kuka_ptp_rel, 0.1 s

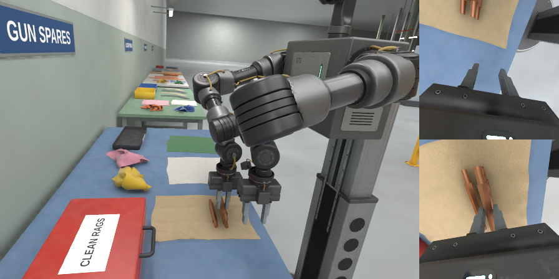R joints 76 -7 -116 93 -67 -16 103, 373 21 845, 0 0 -100, -100 4 0, 18. L joints 82 25 -118 133 -70 -27 103, 321 192 906, 0 0 -100, -100 3 0, 45. Torso joints 846. Base. Camera 587 791 1351, -18 -93 -32, -98 17 7

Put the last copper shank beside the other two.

R: PTP_REL {A1 -0.24, A2 0.09, A3 -0.20, A4 -0.82, A5 0.39, A6 0.09, A7 -0.86}
R: GRIP(9.5)
